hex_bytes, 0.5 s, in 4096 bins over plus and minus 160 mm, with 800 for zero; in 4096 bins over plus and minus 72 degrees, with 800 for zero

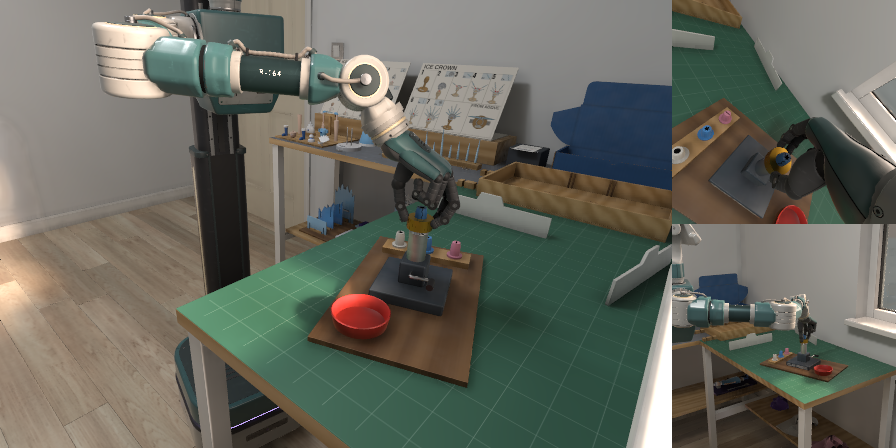R 143 234 602, 0 100 1, 97 0 -26, 34, tips 15 23 124, 24 73 125, 6 72 125, -10 41 58, -22 41 53. Camera 1179, 1 39 92, 100 -4 0

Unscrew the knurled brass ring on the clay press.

8048078037FE7F9348CE07F37FB80B8008008008008008007FF8197E07FD8087EE
